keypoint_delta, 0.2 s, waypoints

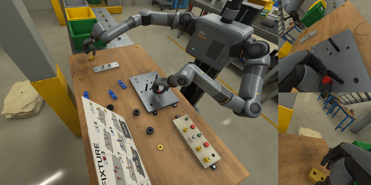R -338 565 858, 0 100 0, -95 0 32, 39, tips 17 19 124, 26 74 125, 6 75 124, -15 75 121. L 169 575 508, -1 100 0, 77 0 -64, 13, tips 17 -32 123, 25 -63 125, 6 -59 124, -13 -55 121. Base. Camera 626, 5 76 64, 100 -7 0

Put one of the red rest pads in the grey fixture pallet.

R500500500504500499496500501t500500500i500501500m500500501r500500500 L501506500490500508509500491t503484495i499512496m500505498r500500500 B500500500
